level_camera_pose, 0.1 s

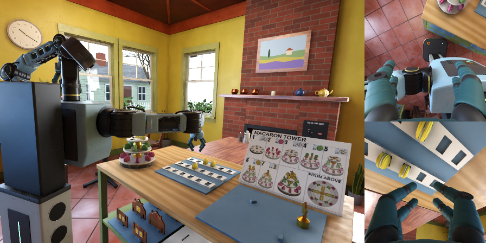R 102 337 1182, 5 95 30, -99 0 16, 31, tips 19 -24 131, 19 24 131, -19 23 131, -19 -23 131. L -565 -2 949, 0 100 0, 94 0 -35, 112, tips 19 66 131, 19 -66 131, -19 -66 131, -19 66 131. Base. Camera 451, 0 14 99, 100 -3 0
R525584546505595530401500516031t500500500i500500500m500500500r500500500 L359499487500600500594500465112t500500500i500500500m500500500r500500500 B500500500

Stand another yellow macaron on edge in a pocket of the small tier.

R537589545518594527416500554031
